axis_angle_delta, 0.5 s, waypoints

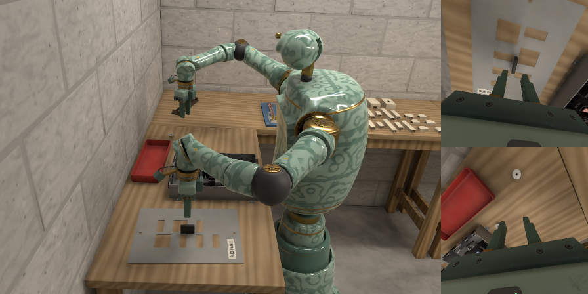R 512 -304 1014, 0 0 -100, -43 -90 -1, 36. L 453 302 956, 0 0 -100, 5 -100 0, 29. Base. Camera 380 1212 1661, -2 -88 -47, -100 0 4

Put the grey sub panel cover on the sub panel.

right position: 0.0 0.0 0.0
left position: 0.0 0.0 -7.5; rotation: -0.22 -0.92 0.31 0.1
base: 0.0 0.0 0.0
